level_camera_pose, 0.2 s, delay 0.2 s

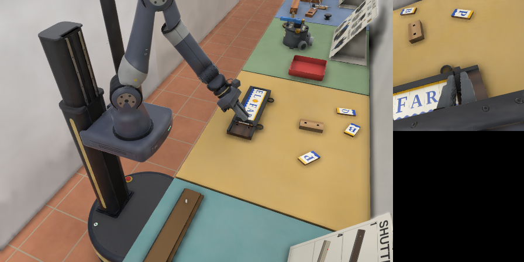R 180 718 889, 65 70 -29, -40 -1 -92, 11. Base. Camera 795, -1 67 75, 100 1 0
R545680472565570471460499408011 B500500500

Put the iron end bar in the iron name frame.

R543680472565570471460499408000
